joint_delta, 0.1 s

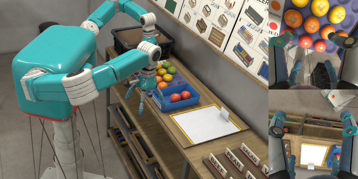R joints 111 57 -84 96 -64 92 151, 449 -177 285, 0 0 -100, 0 100 0, 126, tips 0 -73 123, 72 0 123, 0 72 123, -72 0 123. L joints 56 99 -48 126 -80 80 58, 365 393 169, 12 -4 -99, 96 26 11, 79, tips 0 46 123, 46 0 123, 0 -46 123, -46 0 123. Torso joints 454. Base. Camera 605 -1138 1011, -17 80 -57, 97 23 4

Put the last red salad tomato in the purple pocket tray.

Rm500500500 L469578500464534463491501t500500500i500500500m500499500r500500500 B500500500
